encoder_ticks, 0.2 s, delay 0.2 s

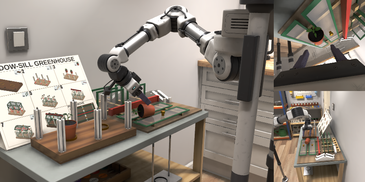R joints 26 115 -109 119 108 -109 21, 589 47 113, -12 -71 -69, 91 -35 21, 74. Torso joints 603. Base. Camera -202 957 446, 65 -72 -25, -74 -67 1
2342,3352,812,3397,3279,806,2283,74,603,0,0,2048

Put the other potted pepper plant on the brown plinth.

2321,3327,775,3383,3252,827,2291,74,605,0,0,2048
